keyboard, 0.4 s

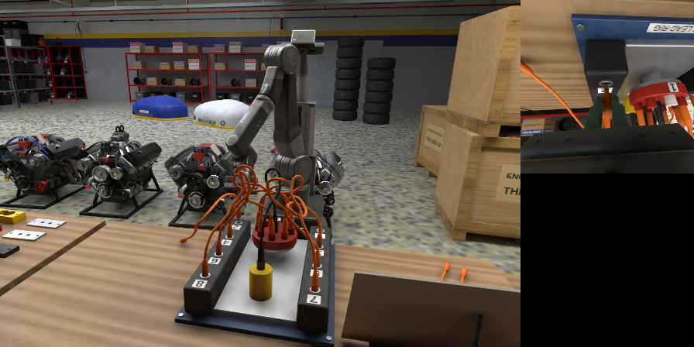R -67 451 1064, -6 67 -74, 100 0 -8, 14. Base. Camera 577, 0 29 96, 100 -1 0

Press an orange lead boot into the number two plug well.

> f10 w1 k1 x14
